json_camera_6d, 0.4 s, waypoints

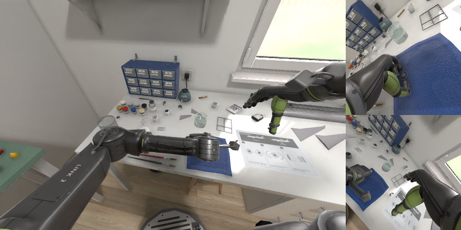R 275 4 369, 0 74 68, -15 -67 73, 96, tips 15 -12 123, 21 106 124, 4 106 125, -13 107 122, -28 104 102. L 114 171 557, 0 73 68, 6 68 -73, 22, tips 17 -21 107, 17 -73 108, 6 -44 74, -10 -40 66, -22 -39 60. Base. Camera 502, 0 -74 -68
{"right": {"position": [0.275, 0.004, 0.369], "rotation": [-0.989, 0.102, -0.111, -0.150, -0.667, 0.729], "gripper": 0.096, "thumb": [0.015, -0.012, 0.123], "index": [0.021, 0.106, 0.124], "middle": [0.004, 0.106, 0.125], "ring": [-0.013, 0.107, 0.122], "little": [-0.028, 0.104, 0.102]}, "left": {"position": [0.114, 0.171, 0.557], "rotation": [0.998, -0.042, 0.041, 0.059, 0.681, -0.730], "gripper": 0.022, "thumb": [0.017, -0.021, 0.107], "index": [0.017, -0.073, 0.108], "middle": [0.006, -0.044, 0.074], "ring": [-0.010, -0.040, 0.066], "little": [-0.022, -0.039, 0.060]}, "base": [0.000, 0.000, 0.000]}

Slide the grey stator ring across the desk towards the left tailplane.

{"right": {"position": [0.275, 0.004, 0.370], "rotation": [-0.989, 0.103, -0.109, -0.150, -0.667, 0.729], "gripper": 0.096, "thumb": [0.015, -0.012, 0.123], "index": [0.021, 0.106, 0.124], "middle": [0.004, 0.106, 0.125], "ring": [-0.013, 0.107, 0.122], "little": [-0.028, 0.104, 0.102]}, "left": {"position": [0.114, 0.170, 0.555], "rotation": [0.998, -0.042, 0.041, 0.058, 0.681, -0.730], "gripper": 0.022, "thumb": [0.017, -0.021, 0.107], "index": [0.016, -0.072, 0.107], "middle": [0.006, -0.044, 0.074], "ring": [-0.010, -0.040, 0.066], "little": [-0.021, -0.039, 0.060]}, "base": [0.000, 0.000, 0.000]}
